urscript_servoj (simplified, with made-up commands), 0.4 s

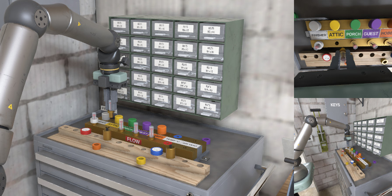R joints -19 31 -14 80 7 70 3, 608 98 113, 0 -1 -100, 3 -100 1, 14. Torso joints 537. Camera -329 -656 493, 81 52 -28, 54 -84 0
servoj([-0.3373, 0.5434, -0.2456, 1.3978, 0.1280, 1.2148, 0.0475])
rq_move(222)
set_torso([0.537])

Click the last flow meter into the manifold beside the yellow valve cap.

servoj([-0.3656, 0.5970, -0.2383, 1.4139, 0.1478, 1.1431, 0.1249])
rq_move(234)
